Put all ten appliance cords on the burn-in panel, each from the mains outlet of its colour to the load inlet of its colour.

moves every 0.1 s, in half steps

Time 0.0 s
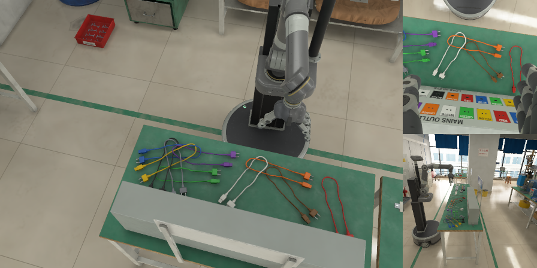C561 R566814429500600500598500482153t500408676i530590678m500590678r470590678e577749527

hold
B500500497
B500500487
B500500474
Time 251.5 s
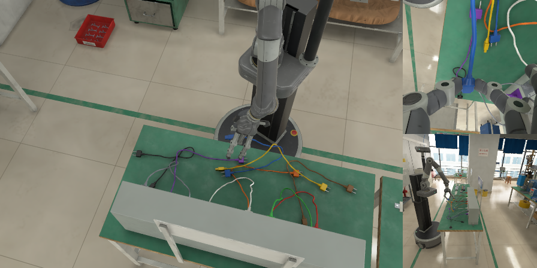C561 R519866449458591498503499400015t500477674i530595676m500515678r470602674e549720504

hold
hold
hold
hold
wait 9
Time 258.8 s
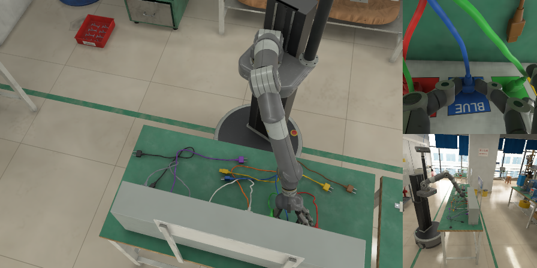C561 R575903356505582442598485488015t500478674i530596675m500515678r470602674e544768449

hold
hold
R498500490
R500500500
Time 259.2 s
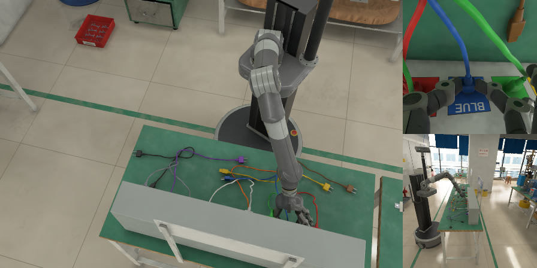C561 R575903356505581442598486488015t500478674i530596675m500515678r470602674e544768449

R504500510
R507500520
R509498530
R509500541e492488508
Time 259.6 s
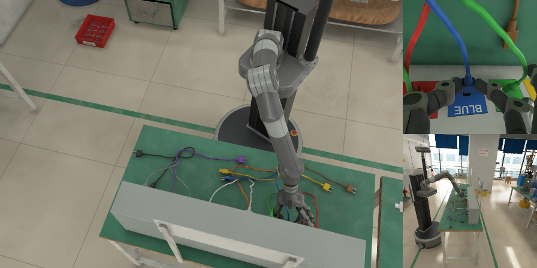C561 R577903361504581442598485487015t500478674i530596676m500515678r470602674e542767450

R511500546e492488508
R513500547
R511500540
R508500532t500530486i500497501m500454470r500505497
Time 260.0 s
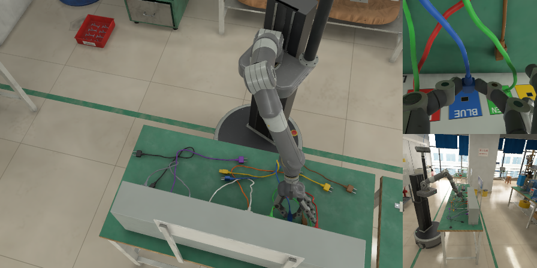C561 R579903371504581442598485487015t500478674i530595676m500515678r470602674e539765452

R506500518t500525489i500492503m500460476r500502499
R504500506t500520493i500491503m500467483r500501499
Rt500515495i500496502m500473487r500501499
Ri500502499r500503498
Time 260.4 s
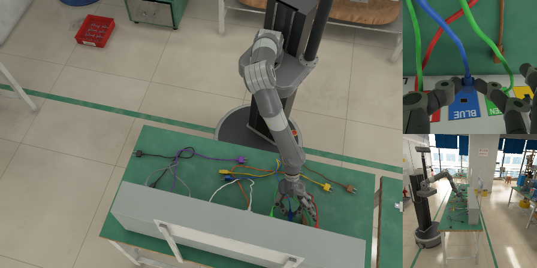C561 R580903372504581442598485487016t500476675i530588679m500515678r470603673e539764452

R499500497i500505498r500500499
R496500483501504503500
R494500467502508505500i500504499r500498501
R493498456504508506500t500518493m500471485r500495502
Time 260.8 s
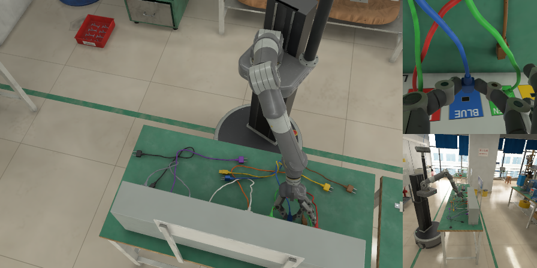C561 R579903367500582443598488483016t500476675i530593677m500515678r470602673e543765451

R489498454504508506500t500516494m500473487
R489498459503506503500t500520492m500468483r500496502
R493498466501504503500i500499500r500495502
R492498473t500516494m500473487
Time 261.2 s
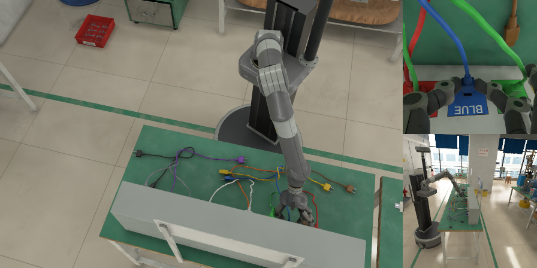C561 R577903359496583444597491479016t500476675i530594677m500515678r470595676e551766449

R492498477r500497501
R494500482t500520492i500501500m500468483
R494500484t500524490m500463479r500501500
Rt500527488m500459475
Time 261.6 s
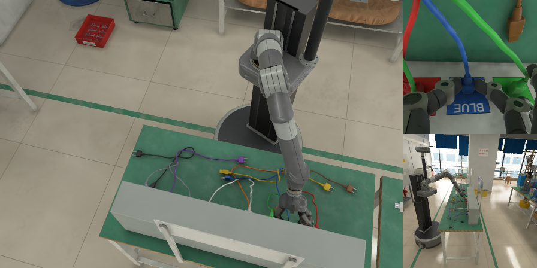C561 R576903356496583444598491480015t500477675i530597675m500515678r470595676e552767449

Rt500531485m500454470
R497500492t500534483m500450466
Rt500535482m500448463
R497500492500502500500t500533484i500497501m500451466r500499500
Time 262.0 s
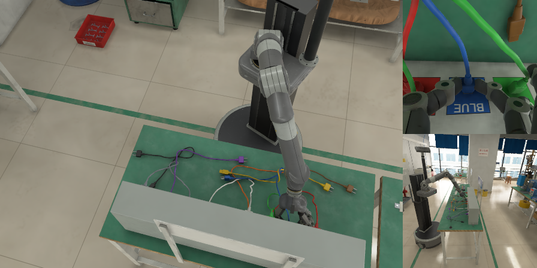C561 R576903356496583444598491480015t500477674i530597675m500515678r470595676e552767449

R499500493500498500500t500528487m500457473
R500500494500496500500t500523490m500463479
R501500492500494500500t500521492m500467482
R503500493498490499500t500519493m500469484
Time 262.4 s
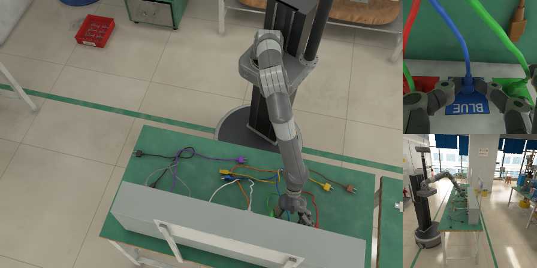C561 R576903356498583444598492484015t500477675i530597675m500515678r470594676e551767449

R504498491498488499500t500517494m500471486
R504498486501488498500m500473486
R503498484501490498500t500516494m500474487
R502500486t500516495m500475488
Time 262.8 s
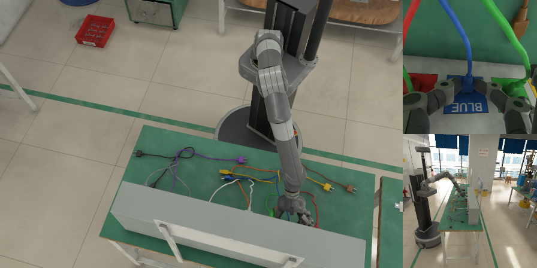C561 R576903355502583445599491490016t500476675i530597675m500515678r470594676e550767449

R501500487498494499500
R502500490498496499500t500515495m500476488
R502500490m500476489
hold
Rt500519493i500499501m500471485r500502499
R505500489t500530486i500501500m500456472r500504498
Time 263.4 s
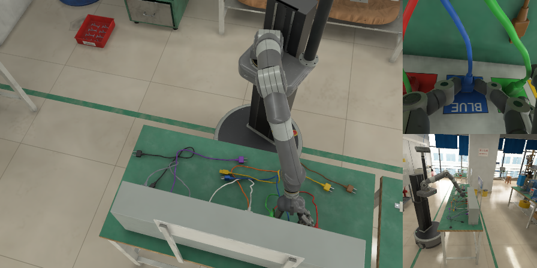C561 R576903355502583444599491491016t500476675i530598675m500515678r470595676e550768449

R505500487t500535482i500499501m500450464r500502499
R505498483t500536482i500497501m500449464
R503498477r500499501
R503498473
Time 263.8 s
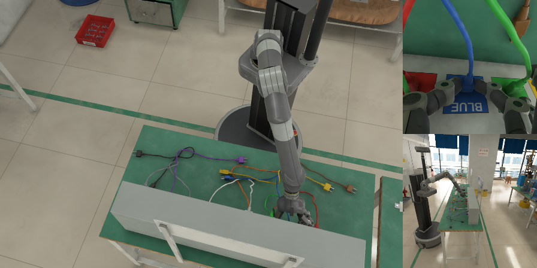C561 R576903354502583445599491491015t500477674i530598675m500514678r470596676e551768448

R500498470i500497502
R499498467
R500498465e518508494
R499500471
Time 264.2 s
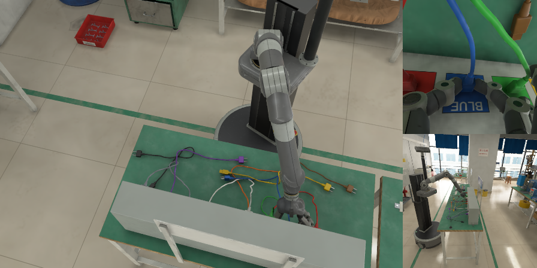C561 R576903353503584445599491492014t500477674i530598675m500515678r470595676e553768448

hold
hold
R501500487
R500500500t500534483m500449464
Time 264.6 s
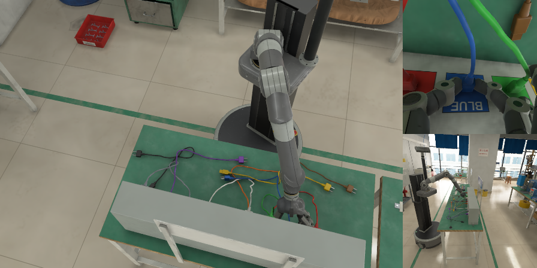C561 R576903353503583445599491492015t500477674i530598675m500515678r470595676e552768448

R501500503t500526489i500504498m500461476r500507496
Rt500510497i500516490m500486492r500517491
Rt500499502i500516490m500506500r500524485
Rt500497502i500517488m500508500r500520486
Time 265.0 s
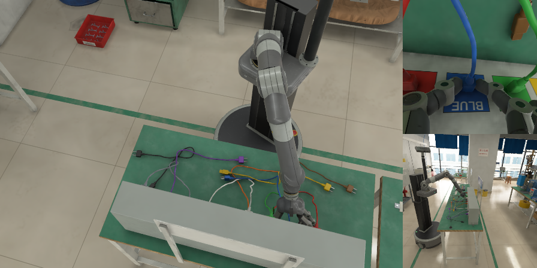C561 R575903353503583444599491491020t500476675i530613666m500519678r470615665e550768448

Ri500513490m500508501r500511491
R502500505t500495501i500509493m500507500r500507494
R506490526m500504500
R509480551t500496500r500502498
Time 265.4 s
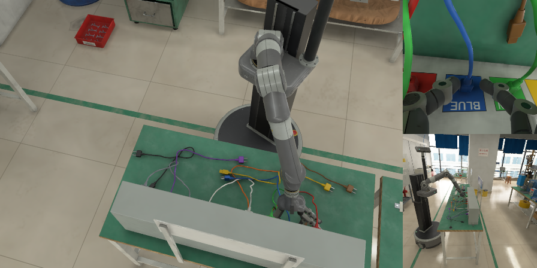C561 R577901357503583444599491492032t500472676i530625657m500526678r470625657e549766449

R503470575t500499500
R493466588t500506500m500496500
R475462589m500495500
R463456582m500495500
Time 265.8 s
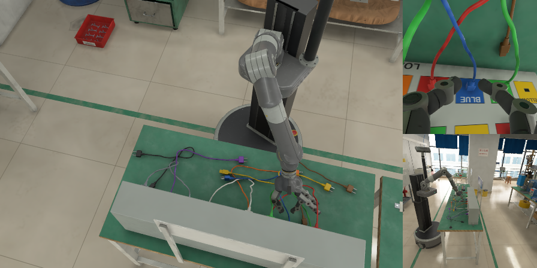C561 R573893375503583444599491492024t500476676i530625657m500523678r470624657e539756458

R465438563t500505498m500494498r500500501
R474420541t500511496i500496503m500484494r500494505e512422568
R485410515t500501500i500500499m500500501r500500499
R492412494502500501500t500497501i500501498r500502498
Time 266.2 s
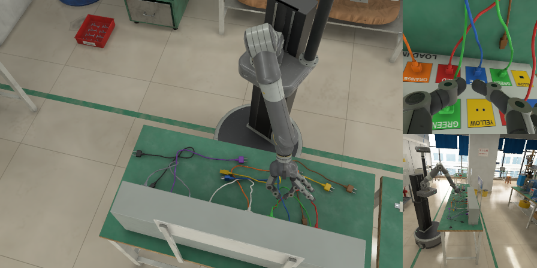C561 R568876383503583444599491492011t500481675i530622658m500515676r470619662e539740472

R497428488
R500446489r500503497
R502470494i500500501m500501500r500505496
R501488498
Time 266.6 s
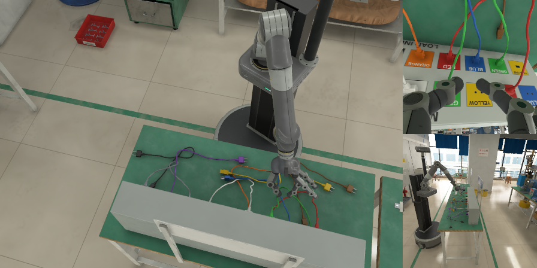C561 R568866381503583444599491492020t500478676i530625656m500520678r470621660e551732480

Ri500500501r500505496
Rr500503497
R497502503500502500500
R482510516502514501500
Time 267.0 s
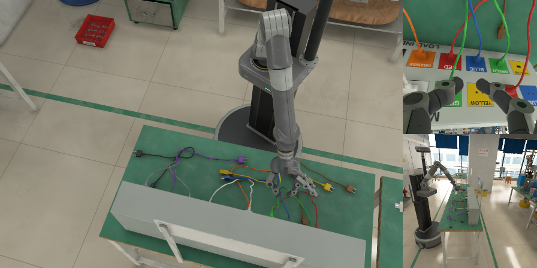C561 R567866382502583444599491490020t500477676i530624658m500520678r470625657e551731480

R464520535504526500500i500501499
R448528550504536500500
R436534558506544500500
R433538561508546501500i500502498
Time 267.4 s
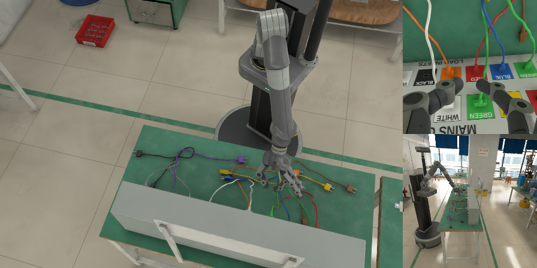C561 R554873393486585450592492461020t500477676i530623658m500520678r470625657e549731481

R432538563508548501500
R430538564509548499500
R430538564509548499500
R430538562508548497500
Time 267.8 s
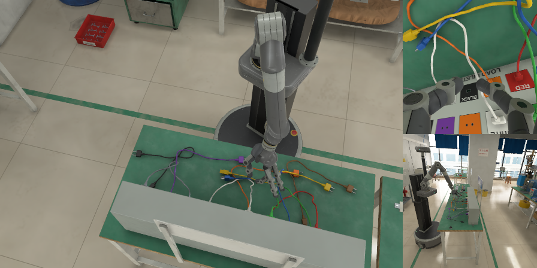C561 R539881407471588463572495430020t500477676i530623659m500520678r470625657e547733479

R430538562508548497500
R429536561508548497500
R430538562506548496500
R434544559506548496500
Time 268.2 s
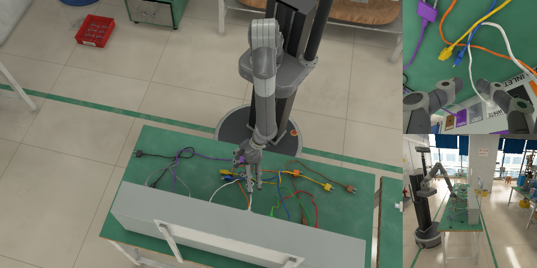C561 R523890421463591480541496409020t500477676i530623659m500520678r470625657e542736476

R438552554506546496500
R457566534504544495500
R481578514504540495500
R497570503503524497500
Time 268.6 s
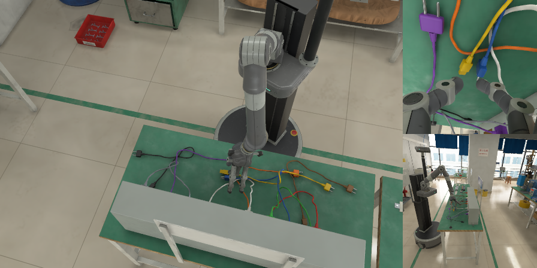C561 R515905427462593495510499401020t500477676i530623659m500520678r470625657e535747466

R500552500
R502526501
hold
hold
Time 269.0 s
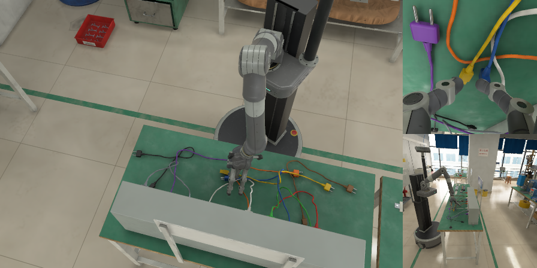C561 R515910428462593496509499400019t500477676i530623659m500519678r470625657e535752462

hold
Rm500502500
hold
R497506503503502499500
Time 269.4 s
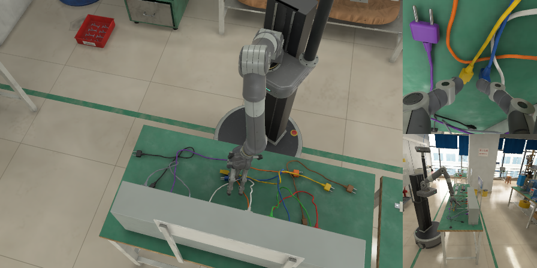C561 R515910428462593496509499400020t500477676i530623659m500520678r470625657e535752462

R492514509505504498500
R489520511505504498500m500502501
R491522507505502498500m500503502
R494518504t500498500m500505502
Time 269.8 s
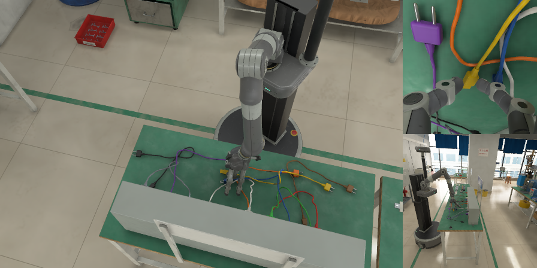C561 R513914430464593500507503400021t500477676i530623659m500521678r470625657e532755460

R496514500m500505501
R497512497t500496500m500506500
R498512495m500505500
R500512496m500504500
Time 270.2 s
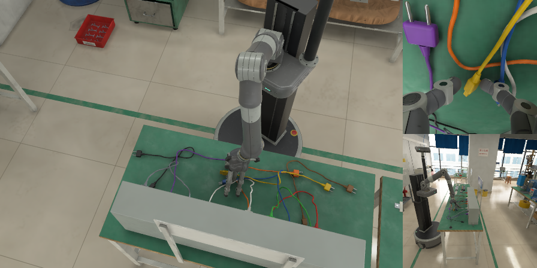C561 R513917429464593500507503400030t500474676i530623659m500527678r470625657e532758459

R499510497
R500508500
Rm500501500
Rm500501500
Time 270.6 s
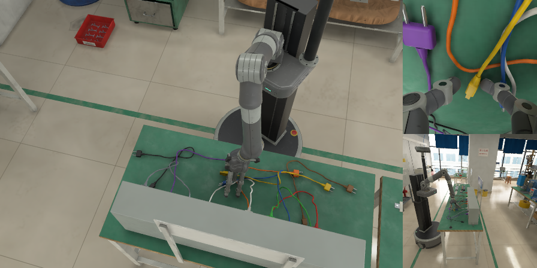C561 R513918428464593500507502400031t500473676i530623659m500527678r470625657e532759458

Rm500499500
hold
R502498501500498500500t500498500m500501500
R507478503497492501500
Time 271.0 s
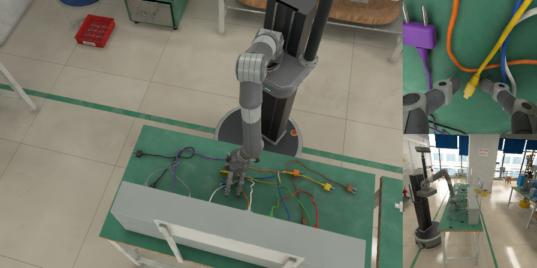C561 R513917429464593499509502400031t500472676i530623659m500527678r470625657e532759458

R513460505496486500500t500498500
R514458504496488500500
R512470503497492501500m500499500
R506486500
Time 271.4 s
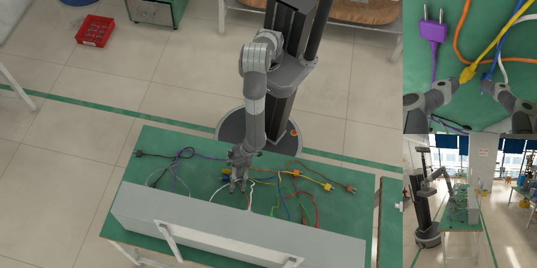C561 R516909429464593493517499401033t500471676i530623659m500527678r470625657e535751463

hold
hold
R493502491498508499500t500501500i500502498m500499500
R491504481498514499500t500504499m500494499r500499501
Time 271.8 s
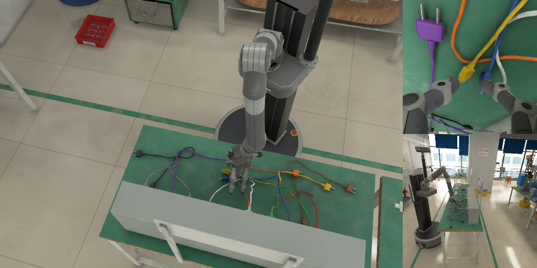C561 R515909428463593494513498401032t500471676i530623659m500526678r470625657e535751463

R490506478500518500500t500515495i500499501m500477492r500495505
R489506480499516502500t500504499i500502498m500494498r500499501
R491512485500510500500t500515495i500499500m500480492r500496503
R496516494t500495503i500503497m500511505r500502498
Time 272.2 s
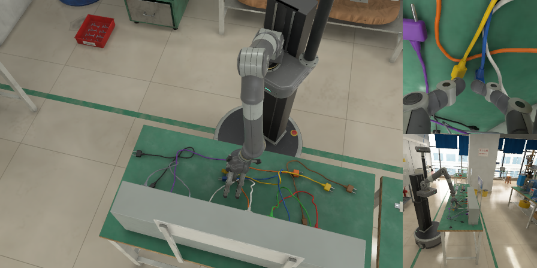C561 R513912424463593498503499400002t500483672i530619662m500508672r470621660e533754461

R502518505t500494503i500505496
R505516513i500503497m500518506
R506514518i500504496m500507502
R506514518t500496501m500502500r500501499
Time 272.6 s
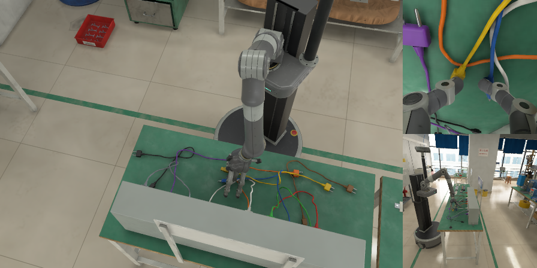C561 R514914427463593498503499400023t500478675i530623658m500524678r470624657e534756459

R505520515500500500500m500499500
R503522512t500495502
R504526510t500494503
R500528506t500495503
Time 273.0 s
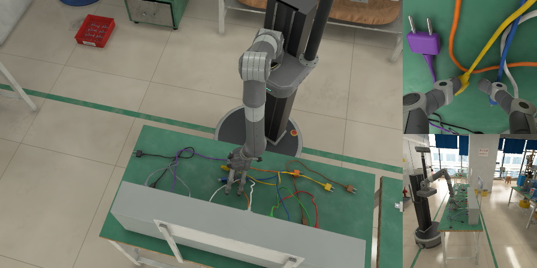C561 R515916430462593499503500400026t500474675i530625657m500523678r470625657e535757458

hold
hold
hold
Rt500501501
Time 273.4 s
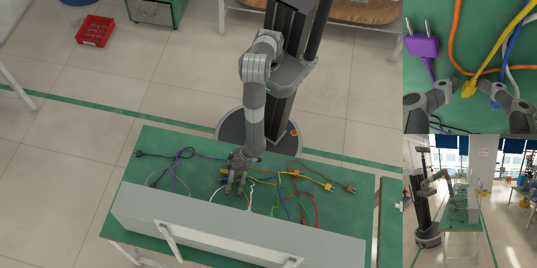C561 R515918430463593499503500400028t500472677i530625657m500523678r470625657e535758457

hold
Rt500502500
hold
Rt500503499
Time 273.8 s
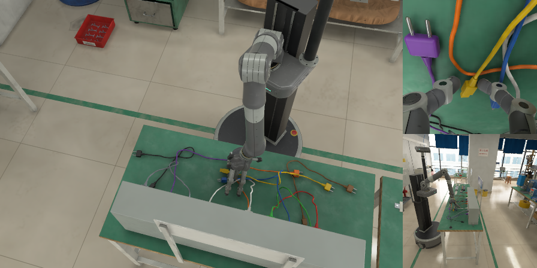C561 R515918430463593499503500400027t500472677i530625657m500523678r470625657e535758457

hold
R494506498t500503499
R485504494t500503499
R480504491t500506500m500495500
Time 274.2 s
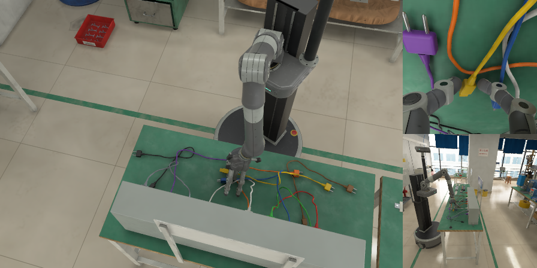C561 R513918430463593498503499400024t500475676i530625657m500522678r470625657e534758457

Rt500505500
Rt500501500m500499500
R496504498t500510496i500497502m500483493r500497502
Rt500524489i500494505m500463480r500493506
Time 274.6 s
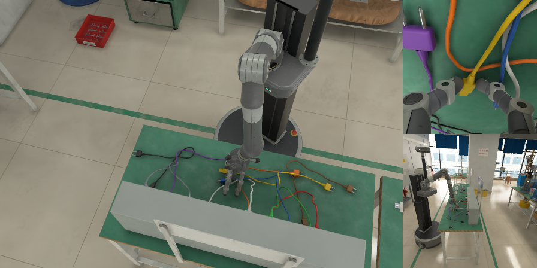C561 R512918429463593498503499400018t500477675i530623658m500519677r470623658e534759457

Rt500536481i500492506m500449466r500492506
R499498497i500492506m500451468r500492506
R499484497t500536481i500492506r500492506
R498464499t500532483i500492505m500457474r500492505
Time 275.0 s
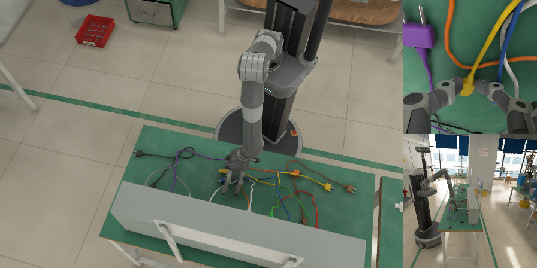C561 R512916429463593498503499400016t500478675i530613666m500517676r470613666e534758458

R499442502t500527487i500492505m500463481r500492505
R499428502t500522490i500492505m500470486r500492505
R500422500t500518493i500492505m500476490r500492505
R500428500t500522490i500492504m500470486r500492505
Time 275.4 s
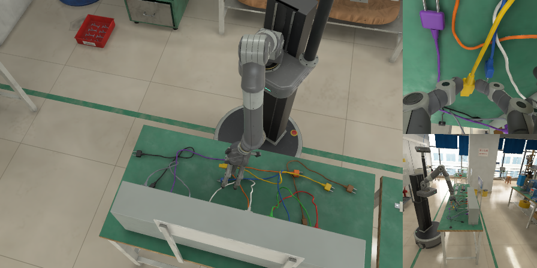C561 R512900429463593497503498400017t500478675i530603672m500518677r470603672e534746468

R500442500t500526488i500492504m500465482r500491504
R500462500t500529486i500494503m500460478r500492504
R500482500t500532483m500456473
Rt500536481i500496502m500452469r500498501
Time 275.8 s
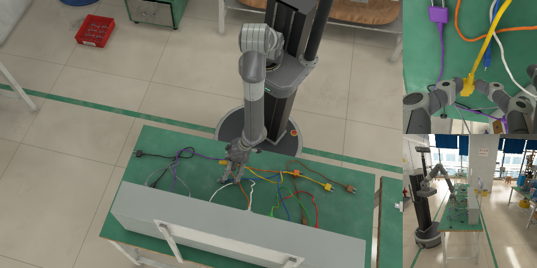C561 R512893429463593498503499400016t500478675i530596675m500517676r470594676e535740474

hold
Rt500535481
R503494499i500500501
R507478494
R512456492500496500500
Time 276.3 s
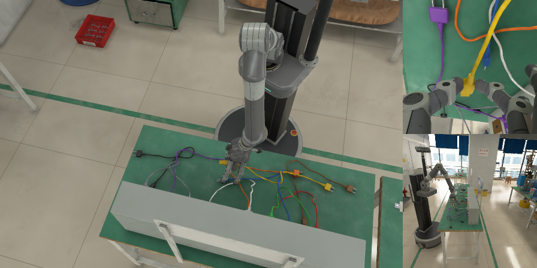C561 R513891429463593498503499400016t500479675i530595676m500517676r470594676e535739475

R520434489497488501500t500534482i500499500m500453471
R530420485496480500500t500529485i500497501m500459477r500497501
R542412479496474500500t500524489i500495502m500466484r500493503
R552420470497472501500t500522490i500495502m500470486r500495502
